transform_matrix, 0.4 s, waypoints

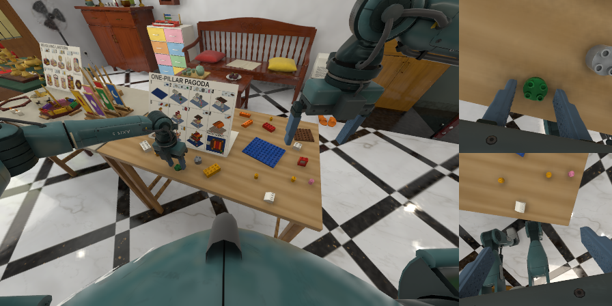R 365 -200 285, 0 0 -100, 0 -100 0, 110. L 516 202 22, 1 -1 -100, -32 -95 1, 48. Base. Head -1 46. Camera 110 -2 507, 69 -2 -72, -3 -100 0
right matrix: 1.000 0.000 0.000 0.365 0.000 -1.000 0.000 -0.200 0.000 0.000 -1.000 0.285; gripper: 0.110
left matrix: 0.947 -0.322 0.011 0.516 -0.322 -0.947 -0.012 0.202 0.014 0.008 -1.000 0.022; gripper: 0.048
base: 0.000 0.000 0.000
head: -0.026 0.804

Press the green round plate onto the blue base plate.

left matrix: 0.941 -0.339 0.011 0.515 -0.339 -0.941 -0.012 0.202 0.014 0.008 -1.000 0.019; gripper: 0.008
